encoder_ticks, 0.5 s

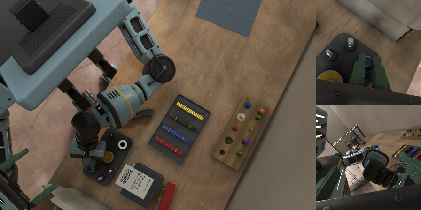R joints 68 40 20 117 -54 88 5, 392 -271 317, 12 99 -7, 91 -14 -39, 110. L joints 103 -6 -79 97 -135 75 49, 447 -225 54, 40 -53 -75, -78 -63 3, 12. Torso joints 374. Camera 578 -19 1055, -12 13 -99, 71 70 1
2820,2499,2275,3379,1431,3054,2104,110,3224,1976,1154,3151,515,2905,2608,12,374

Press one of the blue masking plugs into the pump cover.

2820,2499,2274,3379,1431,3054,2104,110,3227,1974,1158,3151,514,2910,2613,31,374
